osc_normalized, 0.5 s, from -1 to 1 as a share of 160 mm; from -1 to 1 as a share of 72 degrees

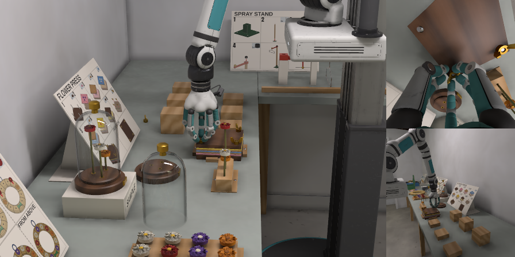R 433 267 73, 1 0 -100, -3 100 0, 24, tips 0 -19 147, 19 -7 146, 11 16 147, -11 18 147, -18 -6 146. Base. Camera 294 1940 730, 9 -93 -35, -100 -9 -1

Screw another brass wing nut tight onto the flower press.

[-0.022, 0.000, 0.001, 0.003, 0.002, -0.544, 0.72, 0.000, 0.000, 0.000, 0.000, 0.000, 0.000, 0.000, 0.000, 0.000, 0.000, -0.017, -0.003, 0.000, 0.000, 0.000, 0.000, 0.000, 0.000]
